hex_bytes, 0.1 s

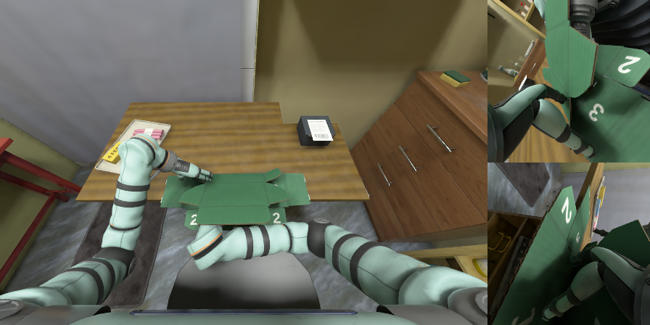R -74 542 189, 49 67 56, -77 4 63, 81, tips 13 -11 103, 18 91 103, 4 90 106. L -169 512 257, -1 99 15, -100 -1 4, 81, tips 13 11 103, 13 -89 104, 3 -90 105. Base. Head 0 48. Camera 1318, 0 84 54, 100 0 0

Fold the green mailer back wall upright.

8027FF7FA80080080000080080080080080080080080080082680183E80080080000D80080080080E7FD7FC800800800800800800800800
